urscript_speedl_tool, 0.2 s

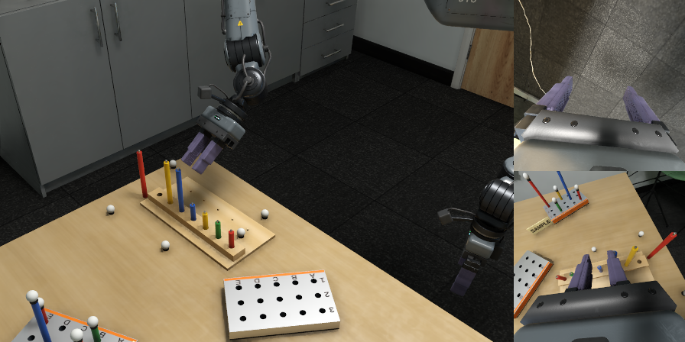R -127 686 965, -58 63 -51, -66 0 75, 30. L 465 891 837, -16 99 -5, 45 12 88, 94. Base. Camera 1594, 1 59 81, 100 -1 0

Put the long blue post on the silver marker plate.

speedl(in_tool([-0.013, 0.103, 0.057, -0.09, -0.06, 0.07]), a=5) # right
rq_move(174) # right
speedl(in_tool([0.000, 0.000, 0.000, 0.00, 0.00, 0.00]), a=5) # left
rq_move(0) # left
set_base([0.000, 0.000, 0.00])
